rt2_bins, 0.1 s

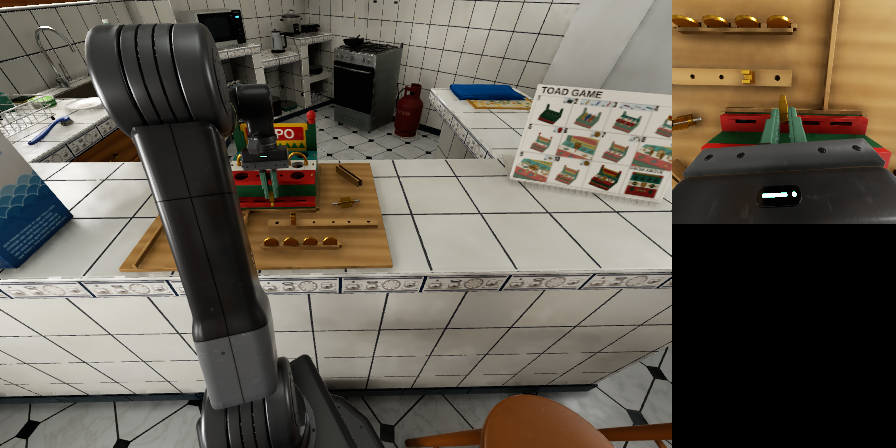R 496 -208 83, -21 9 -97, 42 91 -1, 11. Base. Head -32 42. Camera -97 -45 506, 63 -39 -67, -53 -85 0

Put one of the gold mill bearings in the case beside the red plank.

0 136 129 140 115 103 126 255 128 128 128 128 128
